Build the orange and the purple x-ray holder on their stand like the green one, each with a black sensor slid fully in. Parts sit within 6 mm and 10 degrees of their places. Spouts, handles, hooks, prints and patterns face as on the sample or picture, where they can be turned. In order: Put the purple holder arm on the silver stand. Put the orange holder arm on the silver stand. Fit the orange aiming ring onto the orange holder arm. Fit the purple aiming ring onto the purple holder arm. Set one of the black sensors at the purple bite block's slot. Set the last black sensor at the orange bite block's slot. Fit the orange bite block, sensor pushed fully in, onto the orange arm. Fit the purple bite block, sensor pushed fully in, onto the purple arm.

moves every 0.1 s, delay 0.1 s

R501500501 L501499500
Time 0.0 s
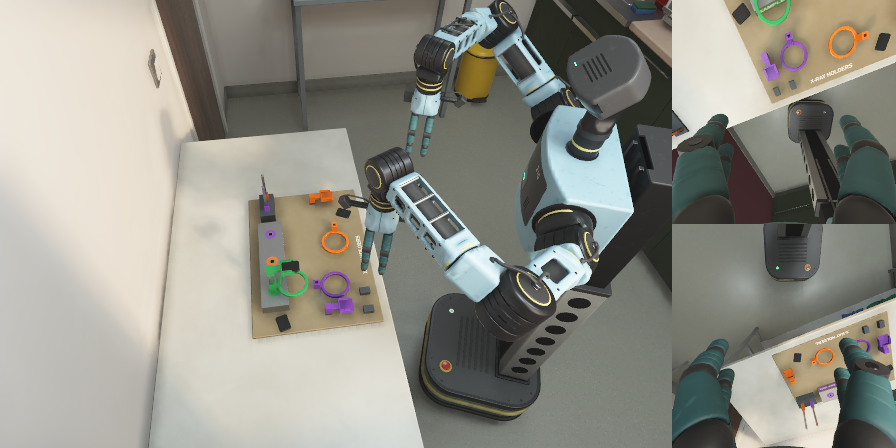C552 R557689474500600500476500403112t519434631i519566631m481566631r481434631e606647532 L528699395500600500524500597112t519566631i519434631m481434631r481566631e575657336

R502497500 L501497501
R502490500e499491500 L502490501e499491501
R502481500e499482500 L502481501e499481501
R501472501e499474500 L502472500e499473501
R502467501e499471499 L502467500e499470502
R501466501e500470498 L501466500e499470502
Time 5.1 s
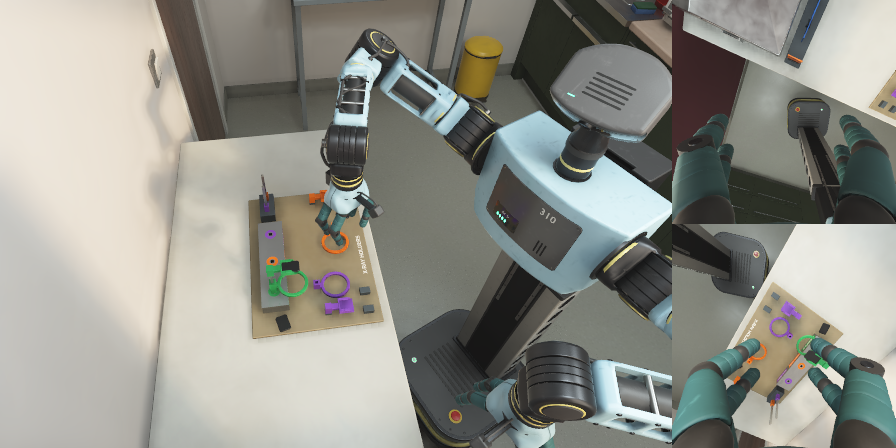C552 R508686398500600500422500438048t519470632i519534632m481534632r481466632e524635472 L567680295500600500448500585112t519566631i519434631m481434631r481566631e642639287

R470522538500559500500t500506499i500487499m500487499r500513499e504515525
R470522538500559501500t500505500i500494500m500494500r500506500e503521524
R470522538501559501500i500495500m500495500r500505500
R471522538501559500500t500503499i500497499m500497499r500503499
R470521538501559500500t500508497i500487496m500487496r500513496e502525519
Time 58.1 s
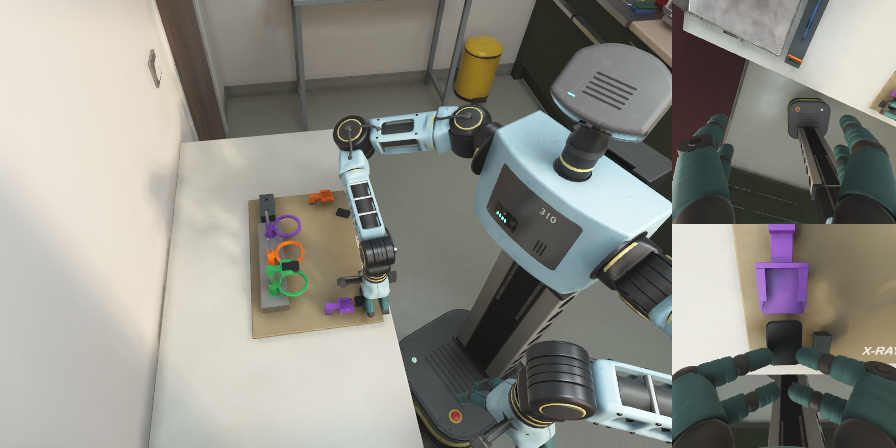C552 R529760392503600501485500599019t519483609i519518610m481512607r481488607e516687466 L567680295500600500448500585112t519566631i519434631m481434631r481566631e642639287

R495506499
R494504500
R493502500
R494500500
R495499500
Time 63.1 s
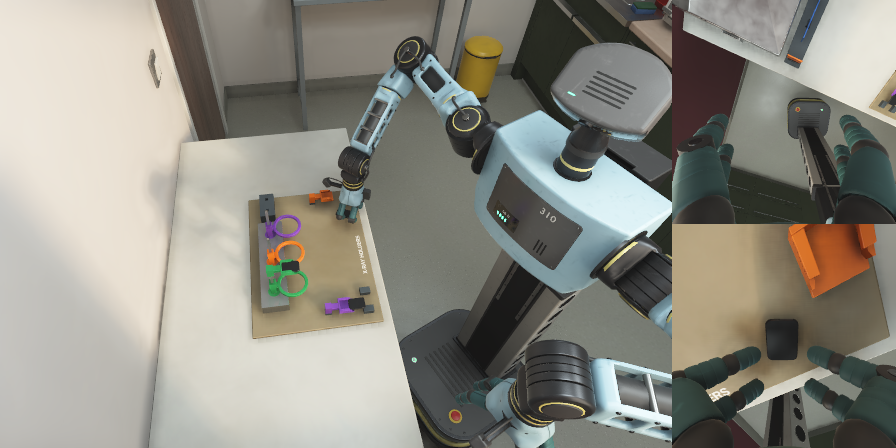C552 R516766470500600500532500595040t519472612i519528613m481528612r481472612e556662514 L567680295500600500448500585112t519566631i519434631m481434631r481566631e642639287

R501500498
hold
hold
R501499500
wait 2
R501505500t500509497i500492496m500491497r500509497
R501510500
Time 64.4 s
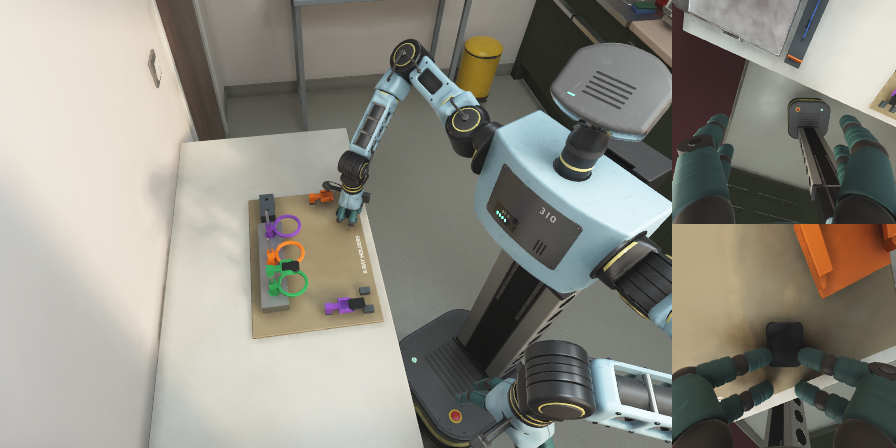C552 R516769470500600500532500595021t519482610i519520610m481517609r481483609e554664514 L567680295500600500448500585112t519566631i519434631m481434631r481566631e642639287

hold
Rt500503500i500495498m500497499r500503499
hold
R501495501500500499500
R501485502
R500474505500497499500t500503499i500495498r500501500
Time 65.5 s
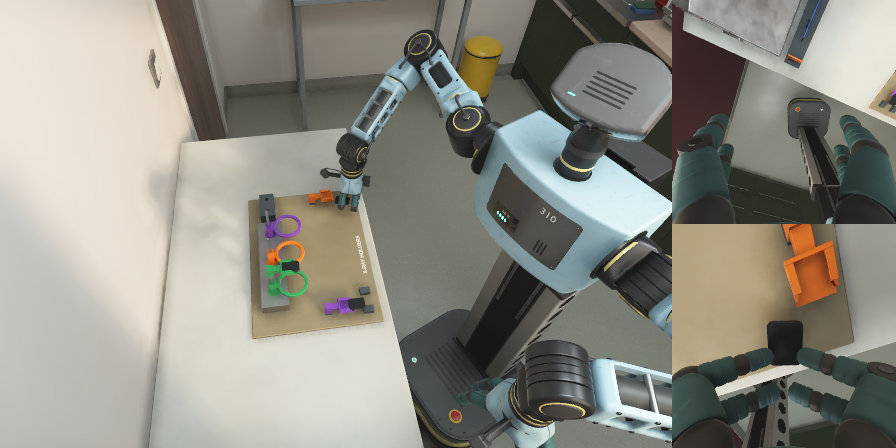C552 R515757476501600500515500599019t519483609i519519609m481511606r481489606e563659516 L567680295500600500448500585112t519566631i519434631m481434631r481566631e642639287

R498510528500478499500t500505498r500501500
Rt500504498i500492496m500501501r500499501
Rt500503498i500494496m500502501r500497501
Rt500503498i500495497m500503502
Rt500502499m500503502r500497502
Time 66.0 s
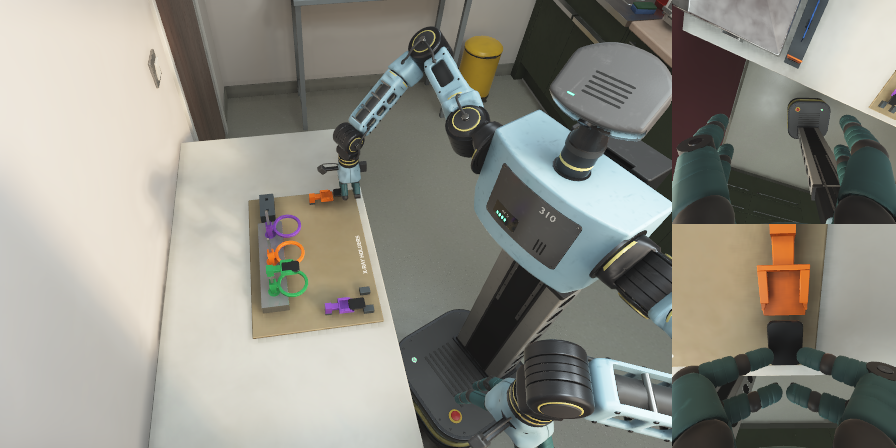C552 R514760487502600500486501599019t519484609i519519610m481510606r481490606e565657517 L567680295500600500448500585112t519566631i519434631m481434631r481566631e642639287

Ri500496498
R500500500i500495497m500501500r500499500
R499503500501500501500t500503498
R497505499
R497507498i500494497
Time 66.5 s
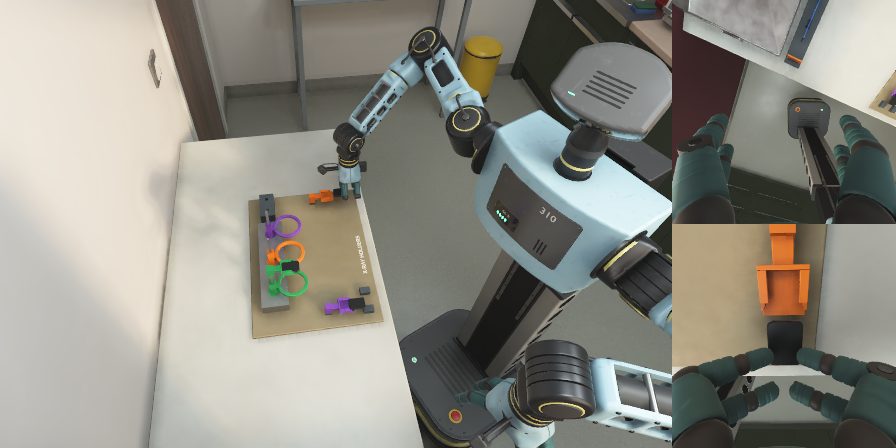C552 R514760487502600500485500599019t519483609i519519610m481513607r481488607e565657517 L567680295500600500448500585112t519566631i519434631m481434631r481566631e642639287

R496506498500500501500m500499500r500501500
R495504499t500504498
R493501500i500493496m500499499
R494499499
R495499499
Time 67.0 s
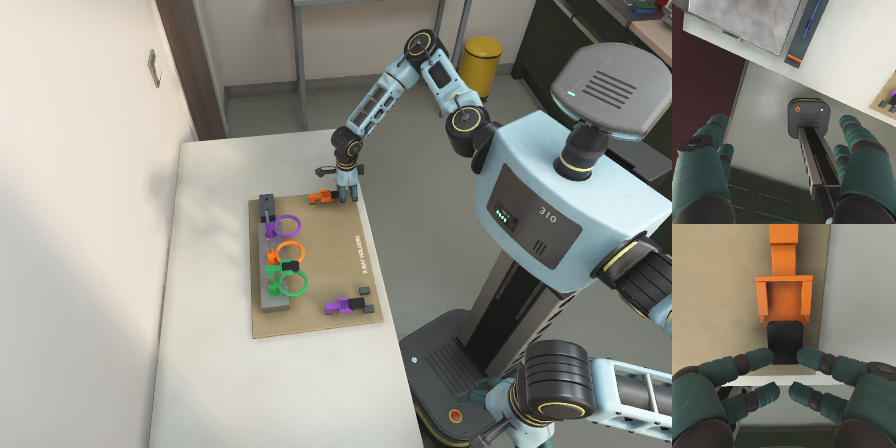C552 R511763487501600501486500599019t519483609i519519610m481512607r481488607e562659516 L567680295500600500448500585112t519566631i519434631m481434631r481566631e642639287

Ri500494497
Rm500500501
Rt500503498
hold
Rr500499500
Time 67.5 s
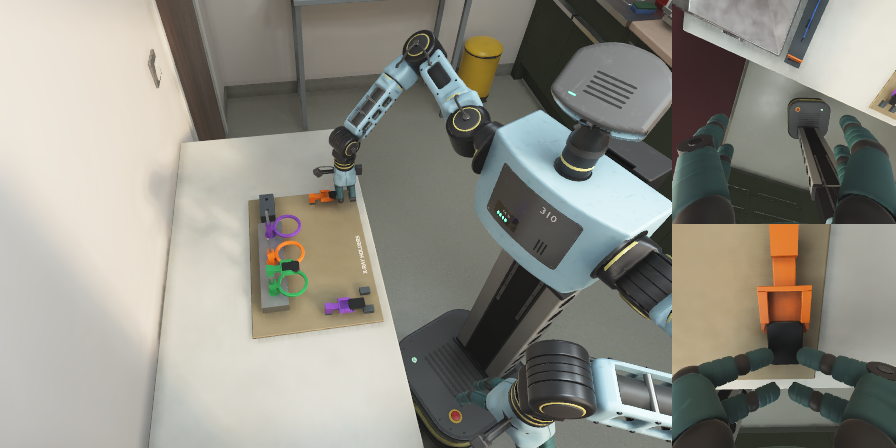C552 R510762486501600500485500599019t519483609i519519610m481512607r481488607e561659516 L567680295500600500448500585112t519566631i519434631m481434631r481566631e642639287

Rm500501500
Rt500501500i500498499
R501499500t500498501i500503501m500500499r500501500
R501499500t500495502i500506502m500503500r500497500
Rt500487504i500514506m500514504r500486504
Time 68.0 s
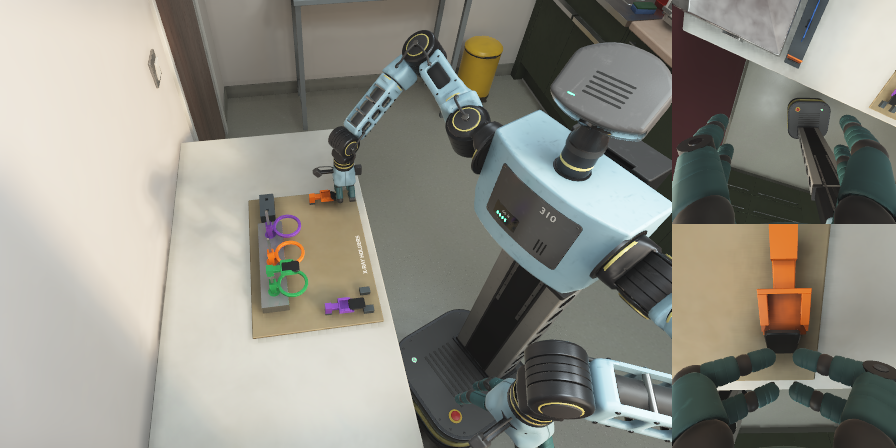C552 R510762486501600500485500599015t519485609i519516608m481512607r481488607e561659516 L567680295500600500448500585112t519566631i519434631m481434631r481566631e642639287

Ri500510504m500515505r500485505
hold
Ri500503500m500507502r500493502
hold
hold
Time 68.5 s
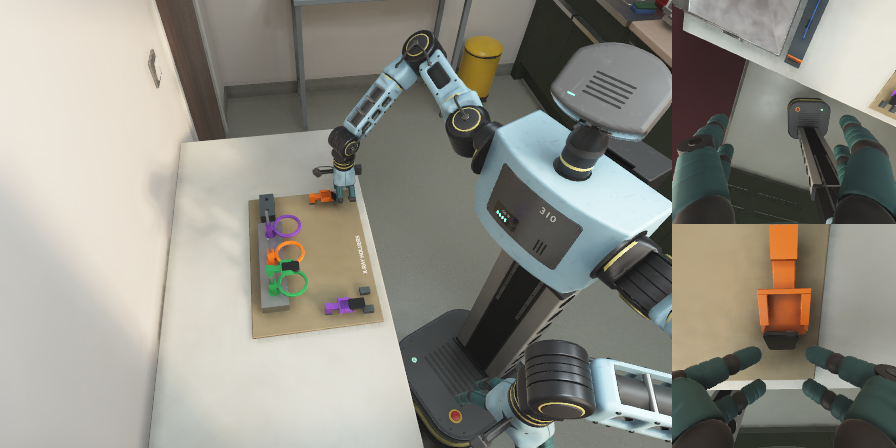C552 R510762486501600501485500599039t519472612i519527613m481526612r481474612e561659516 L567680295500600500448500585112t519566631i519434631m481434631r481566631e642639287

hold
R501499500
R501498500
R500493500500501500500
R500484499500504500500
R497480498500512500500
R494481496499524500500e507501502
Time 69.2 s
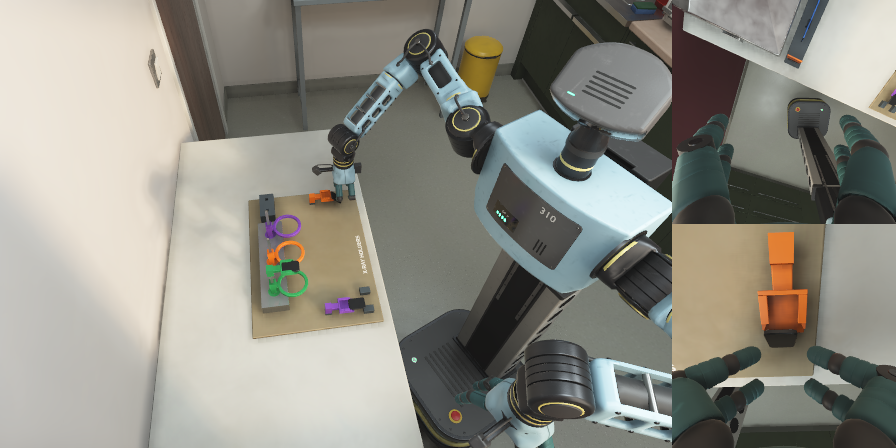C552 R509759486501600500488500599040t519472612i519528612m481528612r481472612e562659516 L567680295500600500448500585112t519566631i519434631m481434631r481566631e642639287

R491485495499534501500
R489489494499541501500
R488491494499546501500
R487492494498548501500
R486493493498550501500
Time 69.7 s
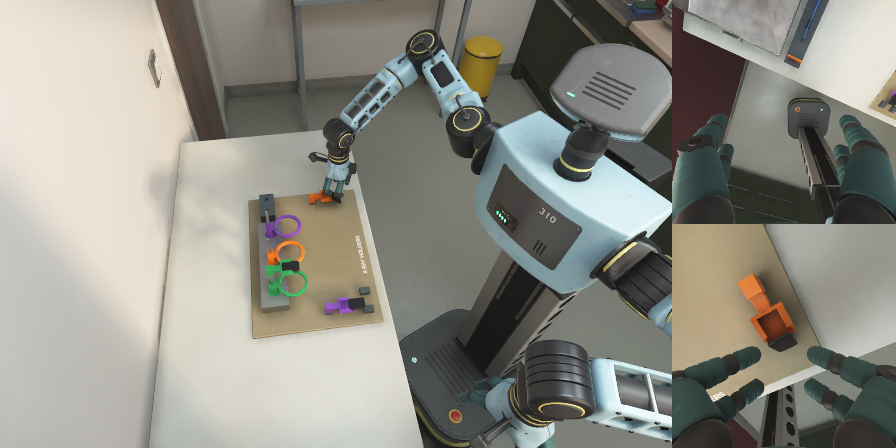C552 R505754484500600499539501592040t519472612i519528612m481528612r481472612e563659516 L567680295500600500448500585112t519566631i519434631m481434631r481566631e642639287

R486494493498551502500e494506499
R486495493499552502500e493507499
R487496493499551502500e494508499
R489498493500546502500e491505498
R491501494500537502500
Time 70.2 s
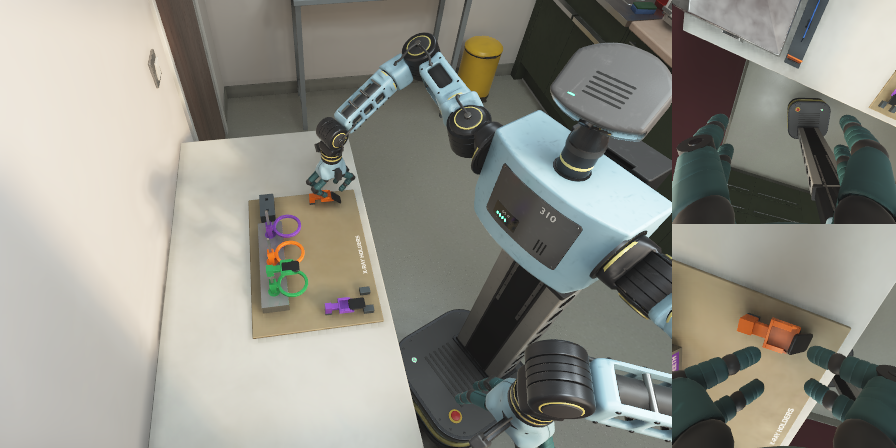C552 R499752481497600498590504542040t519472612i519528612m481528612r481472612e560661516 L567680295500600500448500585112t519566631i519434631m481434631r481566631e642639287

R494502496500525501500
R497502498
hold
R501499500500502501500
R501499500
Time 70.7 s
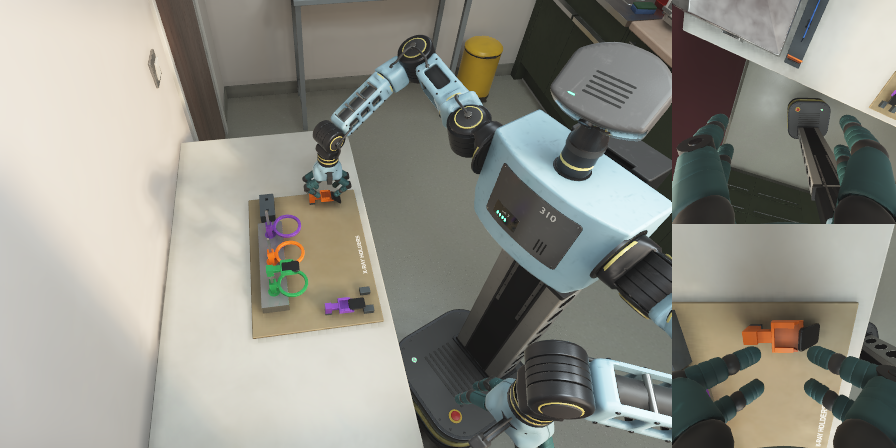C552 R497753480495600499599505515040t519472612i519528612m481528612r481472612e558662515 L567680295500600500448500585112t519566631i519434631m481434631r481566631e642639287

hold
R501499500500500500500
Rm500501501r500499501
Rt500495506i500505506m500505507r500495507
Rt500483515i500517515m500517515r500483515
Rt500471518i500529518m500530518r500470518
Rt500471513i500529514m500529514r500471514
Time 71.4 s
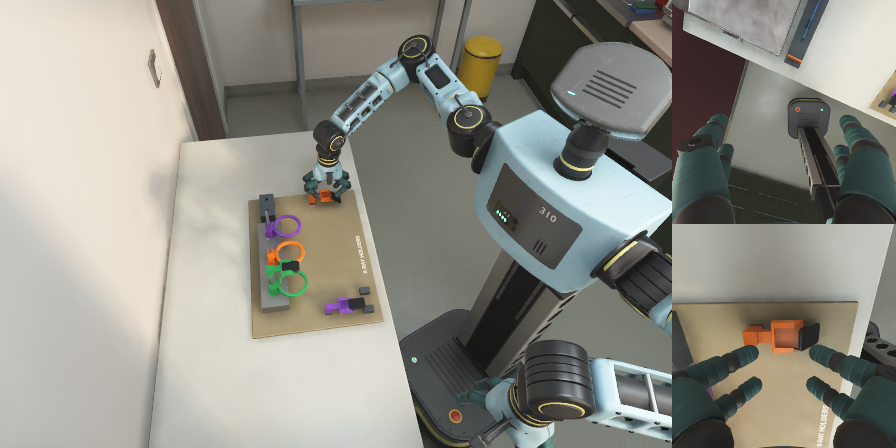C552 R497753480495600499599505515051t519466619i519533618m481533618r481467618e558662515 L567680295500600500448500585112t519566631i519434631m481434631r481566631e642639287

Rt500478505i500519507
Rt500489500i500513501m500513501r500487501
hold
hold
hold
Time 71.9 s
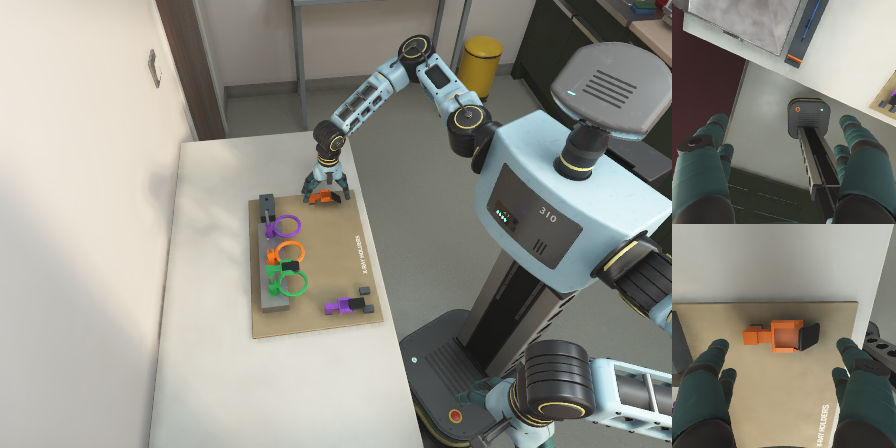C552 R497753480495600499599505515112t518434631i519564632m481565632r481435632e558662515 L567680295500600500448500585112t519566631i519434631m481434631r481566631e642639287

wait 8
R502493501501496500500t500506500i500494500m500494500r500506500
R503487501502490500500t500512500i500488500m500488500r500512500
R506489502504480500500t500512500
R509496503506470501500t500511500i500489500m500490500r500511500
R511504504508461502500t500511500i500489500m500490500r500511500
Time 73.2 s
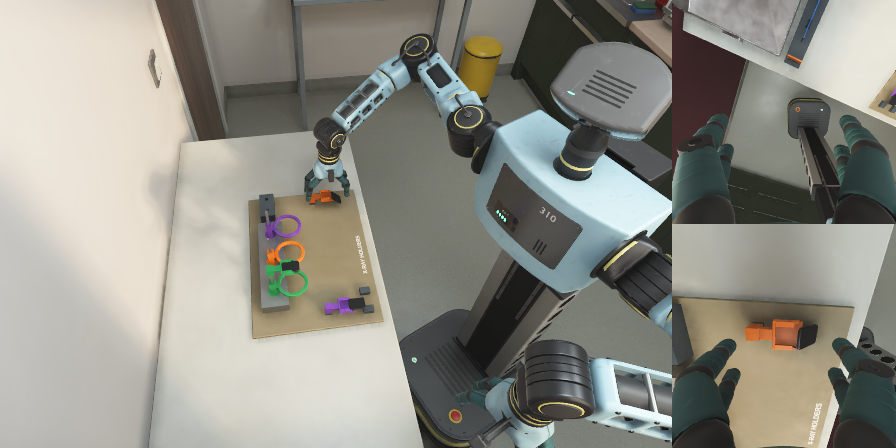C552 R497750480495600501597505525096t519444631i519557632m481557632r481443632e559661515 L567680295500600500448500585112t519566631i519434631m481434631r481566631e642639287

R512509505509456503500t500511496i500489499m500489500r500511499
R513512505509453504500t500511490i500489493m500490495r500511494e508497502
R513513505508452506500t500516483i500488487m500490489r500511487
R513514506507451507500t500514484i500484482m500485483r500516482
R514515506507450508500t500505493m500486484
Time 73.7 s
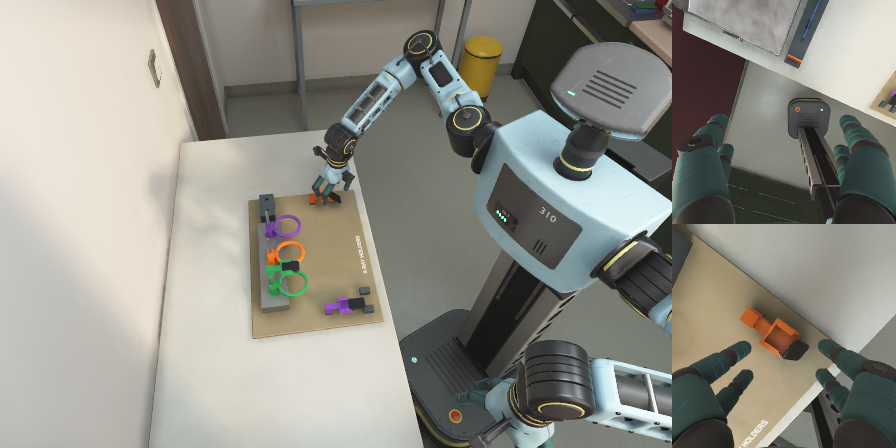C552 R501753482487599507565503576062t518463622i519541626m481542628r481459627e562659516 L567680295500600500448500585112t519566631i519434631m481434631r481566631e642639287

R514517506505450509500t500503496i500495494m500495493r500505494
R513517506504452510500i500497496m500495494r500503496
R512516505502460508500t500504498i500497500m500499501r500503500
R510514504501469506500t500501499i500498498m500497498r500502498
R506509503500482504500
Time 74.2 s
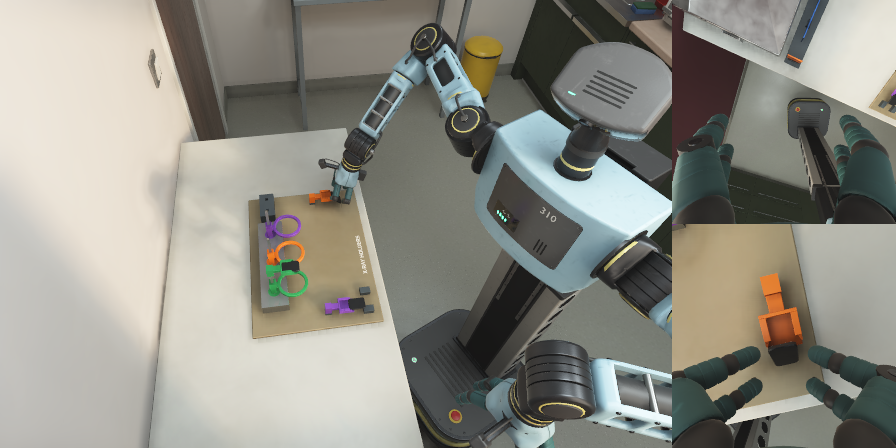C552 R506760485472596500501500600041t519472613i519529613m481530614r481471614e566654516 L567680295500600500448500585112t519566631i519434631m481434631r481566631e642639287

R503505502500491502500
hold
hold
hold
R501505500t500503497i500497497m500498497r500503497
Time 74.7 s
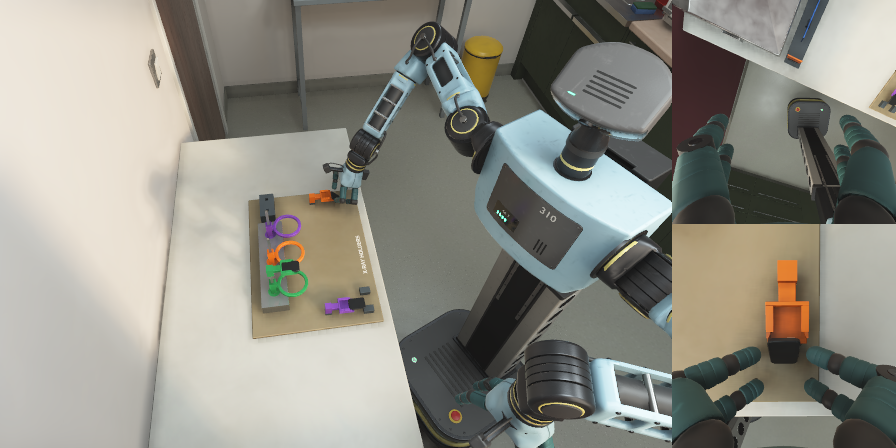C552 R507763485469595496485500599039t519472612i519528612m481528613r481472612e566653516 L567680295500600500448500585112t519566631i519434631m481434631r481566631e642639287

R500510500t500509497i500491497m500492496r500509497
R499510500500501501500t500510497i500491497m500492496r500509497
R499506500t500510499i500490498m500491498r500509498
Rt500505499i500494499r500506499
R501501500t500499500i500500499m500495500r500505500
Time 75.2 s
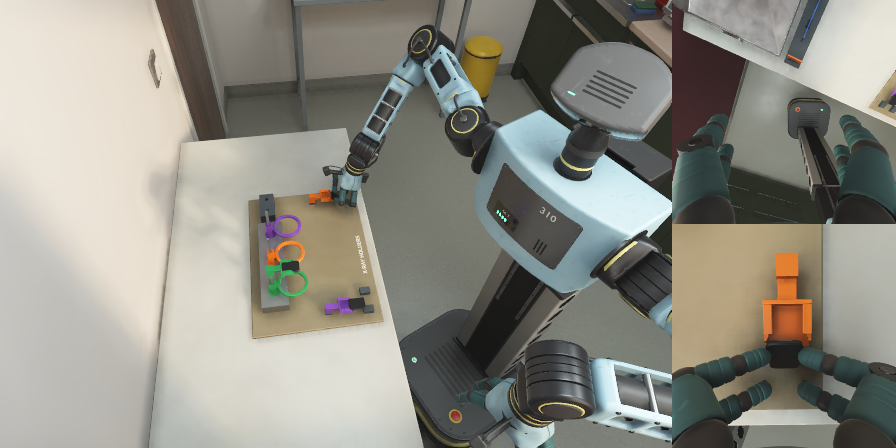C552 R507766485468595496485500599022t519482609i519520609m481519609r481481609e565655516 L567680295500600500448500585112t519566631i519434631m481434631r481566631e642639287

Rt500503498i500495497m500497498r500503498
Rr500502498
Rm500498498r500502498
Ri500495498
Rt500503499
hold
R502499501501500496500i500496499
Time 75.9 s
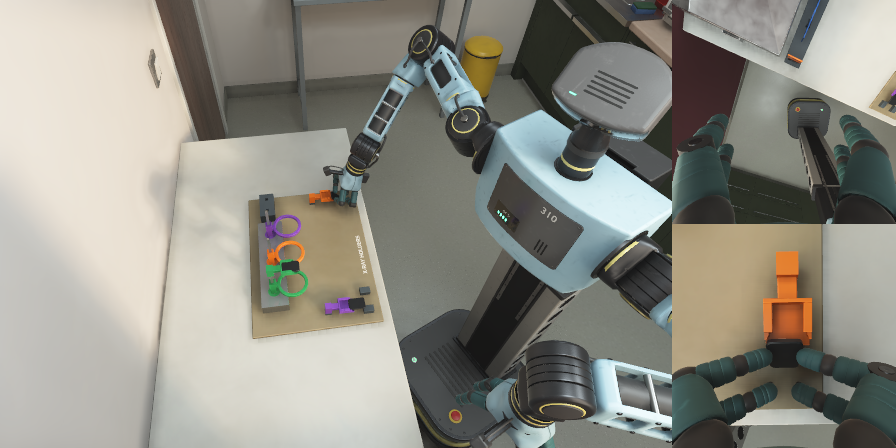C552 R507766485468595496485499599020t519483608i519519608m481515607r481486607e565656516 L567680295500600500448500585112t519566631i519434631m481434631r481566631e642639287

R507497503501500491500e497497498
R511496505502500483500
R515496507503500476500t500504499i500495498m500499500r500501500
R514500505503500475500t500504498i500494497m500498499r500502499
R511508503502500481500t500505498i500493497r500503499
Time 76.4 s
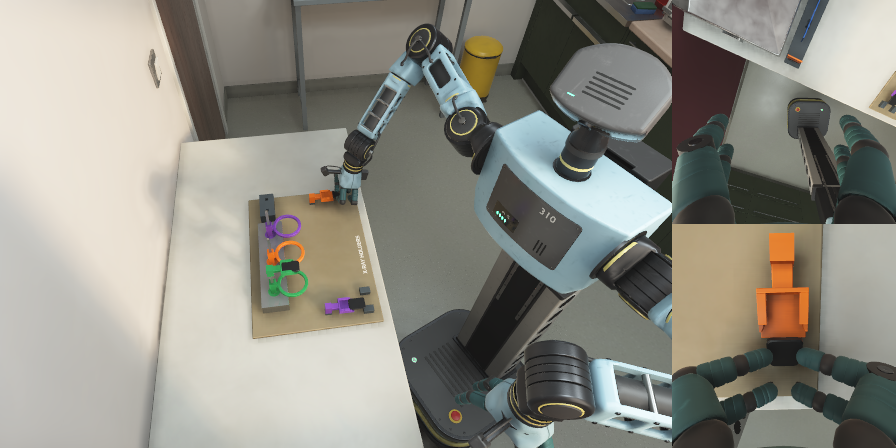C552 R510765487483599498486499599020t519483609i519519609m481514607r481486607e563654515 L567680295500600500448500585112t519566631i519434631m481434631r481566631e642639287

R506511501t500505497i500491495m500497498r500503498
Rt500504498i500493497m500499500r500501500
Ri500494497m500501501r500499501
hold
Rt500499501i500499501m500503503r500496503
